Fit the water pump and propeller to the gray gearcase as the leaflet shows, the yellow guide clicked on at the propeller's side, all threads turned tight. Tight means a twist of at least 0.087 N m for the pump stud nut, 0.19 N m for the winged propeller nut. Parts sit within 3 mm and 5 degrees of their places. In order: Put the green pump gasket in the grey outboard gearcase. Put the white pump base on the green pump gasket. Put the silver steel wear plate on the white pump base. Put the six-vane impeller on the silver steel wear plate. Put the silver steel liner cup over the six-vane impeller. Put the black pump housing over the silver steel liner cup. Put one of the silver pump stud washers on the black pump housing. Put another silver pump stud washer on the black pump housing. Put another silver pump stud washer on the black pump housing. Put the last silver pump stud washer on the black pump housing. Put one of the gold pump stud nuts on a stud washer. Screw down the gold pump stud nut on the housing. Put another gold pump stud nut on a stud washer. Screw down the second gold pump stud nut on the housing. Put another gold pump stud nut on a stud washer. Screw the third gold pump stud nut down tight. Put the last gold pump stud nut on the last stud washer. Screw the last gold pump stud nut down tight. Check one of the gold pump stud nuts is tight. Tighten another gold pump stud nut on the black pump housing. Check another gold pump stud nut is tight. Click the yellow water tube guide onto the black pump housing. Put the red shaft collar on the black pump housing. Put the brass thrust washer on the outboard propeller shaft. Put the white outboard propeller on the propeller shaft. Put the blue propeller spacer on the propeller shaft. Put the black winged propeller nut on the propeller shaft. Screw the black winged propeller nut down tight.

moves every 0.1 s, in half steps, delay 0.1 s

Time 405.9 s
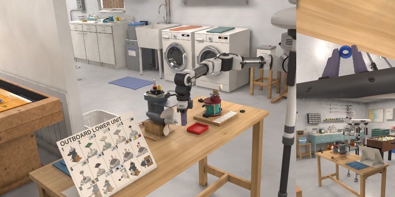C520 R534674632500600500526500597025e596615699

R499500492 B499499497
R501500496
R499500496
B500500499
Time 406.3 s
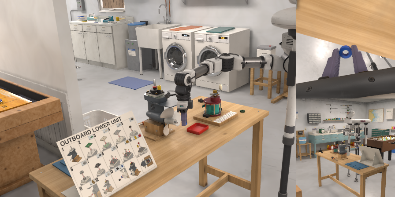C520 R534674632500600500526500597025e597615698

hold
hold
hold
R500502502502500502500
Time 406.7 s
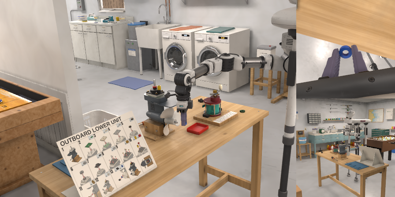C520 R534674632500600500526500597025e597615698

R504506517507500507500
R507512535516500516500
R508520547531500528500
R506524547541500540500
